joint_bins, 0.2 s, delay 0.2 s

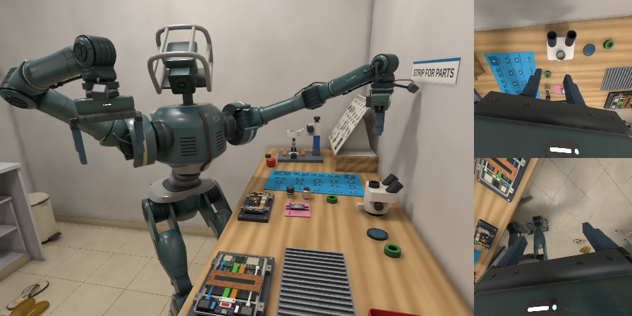R joints -2 126 28 106 -48 100 -150, 336 -343 332, 0 0 -100, 0 -100 0, 110. L joints 117 50 -97 56 -83 110 -152, 524 445 288, 2 0 -100, 38 -93 1, 44. Torso joints 264. Base. Camera 977 -461 484, -78 55 -29, 59 81 -5

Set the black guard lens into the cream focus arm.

128 128 128 128 128 128 128 255 123 108 130 112 129 125 130 194 128 128 128 128
